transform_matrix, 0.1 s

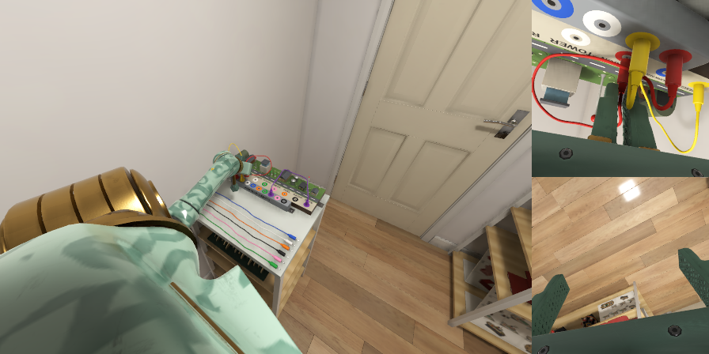R 294 -399 420, 0 0 -100, 0 100 0, 110. L 456 636 70, 62 40 -67, -53 85 1, 7. Base. Head 50 42. Camera 94 64 621, 48 57 -67, 77 -64 0
right matrix: -1.000 0.001 -0.002 0.294 0.001 1.000 0.001 -0.399 0.002 0.001 -1.000 0.420; gripper: 0.110
left matrix: -0.571 -0.533 0.624 0.456 -0.355 0.846 0.397 0.636 -0.740 0.005 -0.673 0.070; gripper: 0.007
base: 0.000 0.000 0.000
head: 0.875 0.732

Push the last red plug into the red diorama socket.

right matrix: -1.000 0.001 -0.002 0.294 0.001 1.000 0.001 -0.398 0.002 0.001 -1.000 0.420
left matrix: -0.572 -0.533 0.624 0.454 -0.355 0.846 0.398 0.636 -0.740 0.006 -0.673 0.059; gripper: 0.008
